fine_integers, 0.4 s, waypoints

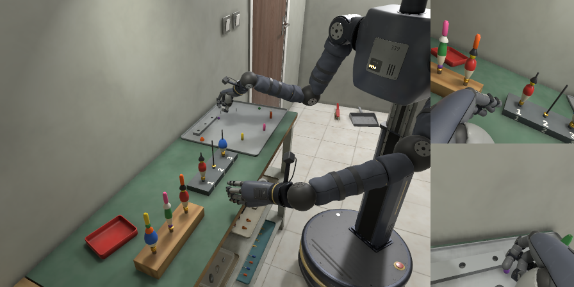R 468 -540 83, 38 -4 -93, -3 -100 3, 12, tips 18 27 106, 18 66 108, 6 44 74, -10 40 66, -22 39 60. L 665 14 111, -30 -79 -54, -92 38 -4, 96, tips 15 12 123, 21 -106 124, 4 -106 125, -12 -107 122, -28 -104 102. Base. Camera 1077 660 755, -36 -76 -54, -89 46 -5
46795,-54019,8315,30450,-317,5948,1234,1771,2749,10607,1784,6594,10805,644,4372,7431,-991,4016,6581,-2155,3858,5986,66487,1431,11095,12231,-18646,7153,9600,1510,1202,12308,2108,-10567,12423,401,-10621,12529,-1250,-10689,12154,-2810,-10439,10220,0,0,0

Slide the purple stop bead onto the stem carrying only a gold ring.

43974,-58814,5294,29268,-5562,5614,1245,1789,2725,10649,1782,6595,10799,571,4341,7416,-994,4020,6535,-2133,3858,5997,66489,1419,11093,12230,-18645,7152,9600,1510,1201,12308,2108,-10566,12423,402,-10619,12530,-1250,-10691,12154,-2809,-10438,10221,1,-17,1
